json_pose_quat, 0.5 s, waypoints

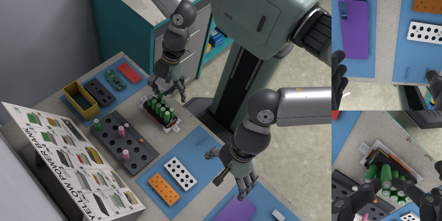R 404 -74 96, 19 1 -98, -69 71 -13, 13, tips 0 -16 145, 23 78 145, 0 14 146, -23 78 145. L 490 278 156, 0 0 -100, -1 -100 0, 123, tips 0 71 145, 23 -69 147, 0 -69 147, -23 -69 147. Base. Camera 853 336 968, -40 -34 -85, -72 69 6
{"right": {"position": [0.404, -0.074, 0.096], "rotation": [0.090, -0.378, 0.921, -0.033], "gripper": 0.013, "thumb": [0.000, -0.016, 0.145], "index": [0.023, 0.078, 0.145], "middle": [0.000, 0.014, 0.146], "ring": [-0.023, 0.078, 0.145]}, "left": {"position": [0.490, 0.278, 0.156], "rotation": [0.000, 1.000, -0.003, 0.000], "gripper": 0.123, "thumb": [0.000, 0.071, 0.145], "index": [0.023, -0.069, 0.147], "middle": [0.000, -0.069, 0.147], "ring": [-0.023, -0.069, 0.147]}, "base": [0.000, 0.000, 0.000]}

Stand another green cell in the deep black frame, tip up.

{"right": {"position": [0.406, -0.071, 0.091], "rotation": [0.080, -0.379, 0.922, -0.024], "gripper": 0.000, "thumb": [0.000, -0.006, 0.141], "middle": [0.000, -0.002, 0.140]}, "left": {"position": [0.490, 0.279, 0.156], "gripper": 0.122}}
